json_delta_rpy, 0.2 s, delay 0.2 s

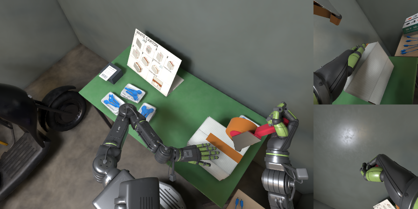R 529 -120 728, 28 91 32, 95 -30 3, 0, tips 36 65 102, 21 42 64, 5 41 64, -10 36 61, -23 34 59. L 377 -34 226, 28 -25 -93, -71 59 -37, 30, tips 56 -104 74, 27 -144 97, 4 -153 102, -18 -145 97, -40 -123 85. Base. Camera 110 -99 1311, 29 36 -89, 68 -73 -7

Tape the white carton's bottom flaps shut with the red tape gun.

{"right": {"position": {"x": 2.6, "y": -0.7, "z": 2.1}, "rotation": {"roll": -0.1, "pitch": -0.1, "yaw": -1.6}}, "left": {"position": {"x": 0.0, "y": 0.5, "z": -17.7}, "grip": 0.30}}
